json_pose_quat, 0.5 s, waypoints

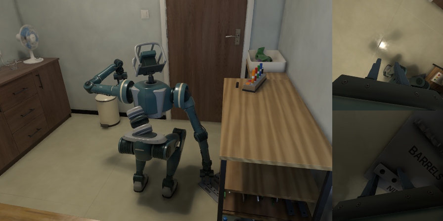R 60 -403 23, 0 1 -100, 19 -98 -1, 52. L 302 381 737, 8 3 -100, 34 -94 0, 36. Base. Camera -1472 -591 1486, 85 28 -45, 29 -96 -5
{"right": {"position": [0.060, -0.403, 0.023], "rotation": [0.005, -0.995, -0.096, -0.002], "gripper": 0.052}, "left": {"position": [0.302, 0.381, 0.737], "rotation": [0.006, -0.984, -0.173, -0.043], "gripper": 0.036}, "base": [0.000, 0.000, 0.000]}

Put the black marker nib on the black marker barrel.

{"right": {"position": [0.050, -0.401, 0.022], "rotation": [0.003, -1.000, -0.016, 0.006], "gripper": 0.000}}
